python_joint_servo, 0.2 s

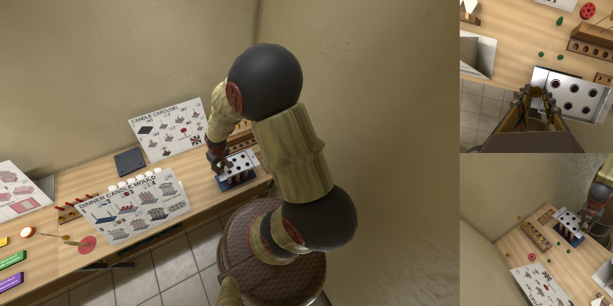R joints -6 0 44 114 -1 21 -10, 415 41 1019, 1 0 -100, 29 -96 1, 24. Torso joints 378. Base. Camera 37 164 1853, 45 -22 -87, -43 -90 0
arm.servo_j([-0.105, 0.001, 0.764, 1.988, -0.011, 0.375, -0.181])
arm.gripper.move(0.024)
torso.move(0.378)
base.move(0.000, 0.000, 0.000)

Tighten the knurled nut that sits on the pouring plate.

arm.servo_j([-0.103, 0.003, 0.762, 1.988, 0.006, 0.379, 0.339])
arm.gripper.move(0.018)
